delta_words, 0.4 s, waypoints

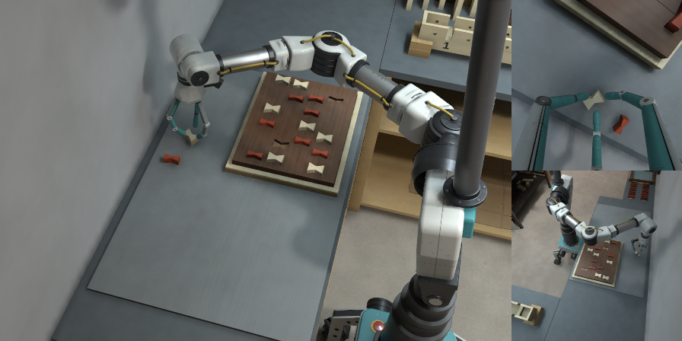R -149 1404 1287, -1 100 0, -25 0 -97, 38, tips 0 -25 200, 22 13 199, -22 13 200. Base. Camera 2259, 2 78 63, 100 -2 0

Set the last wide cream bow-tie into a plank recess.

R down 17 ccw 1 tipright 1t500500500i500501500m500500500 B500500500
